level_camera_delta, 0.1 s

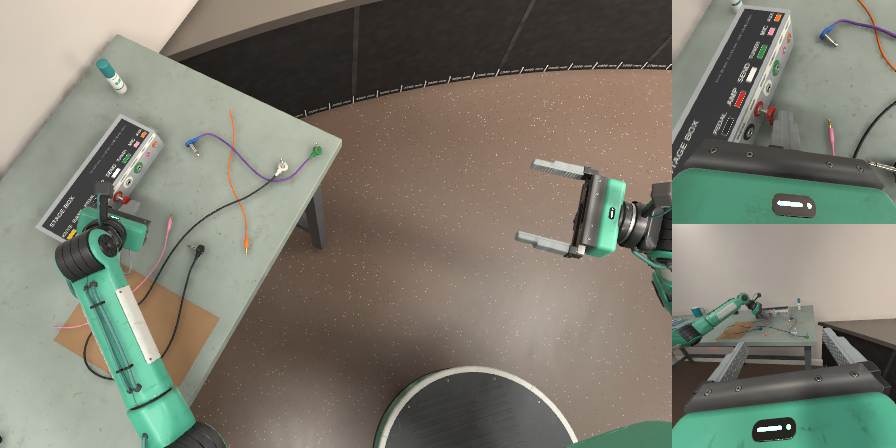R 290 712 266, -95 7 30, 29 -5 95, 110. L -419 920 334, -4 75 66, 93 27 -25, 0. Camera 959, -1 95 31, 100 1 0

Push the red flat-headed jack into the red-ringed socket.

R500500500500500500500 L498502502500500500501
